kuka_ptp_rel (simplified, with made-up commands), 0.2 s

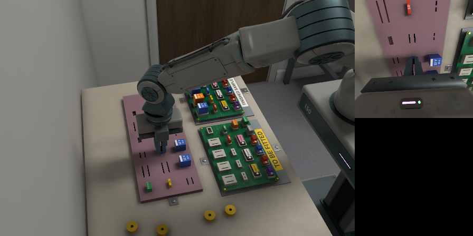R joints -26 55 -45 90 46 55 56, 626 -21 16, -1 1 -100, -100 0 1, 4. Torso joints 550. Base. Camera 711 566 730, -15 -69 -71, -98 22 0

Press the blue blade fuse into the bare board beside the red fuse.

PTP_REL {A1 -0.31, A2 -0.92, A3 -0.54, A4 -0.01, A5 -0.69, A6 0.82, A7 0.41}
GRIP(0.0)
